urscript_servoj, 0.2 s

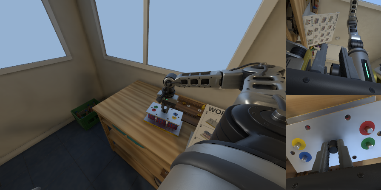R joints 85 91 -102 110 -96 74 92, 332 -445 897, 0 0 -100, 95 30 0, 17. L joints 102 51 -147 107 -159 -66 125, 302 102 1000, -32 -95 0, -1 0 100, 25. Torso joints 438. Base. Camera 106 -59 1327, 60 -54 -59, -67 -75 0
servoj([1.4913, 1.5875, -1.7850, 1.9188, -1.6705, 1.2930, 1.6077]) # right
rq_move(215) # right
servoj([1.7749, 0.8942, -2.5655, 1.8731, -2.7702, -1.1489, 2.1883]) # left
rq_move(198) # left
set_torso([0.438])
set_base([0.000, 0.000, 0.0000])

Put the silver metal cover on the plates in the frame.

servoj([1.4752, 1.5820, -1.7937, 1.9156, -1.6789, 1.2695, 1.6211]) # right
rq_move(255) # right
servoj([1.7747, 0.8950, -2.5659, 1.8732, -2.7708, -1.1495, 2.1875]) # left
set_base([0.000, 0.000, 0.0003])
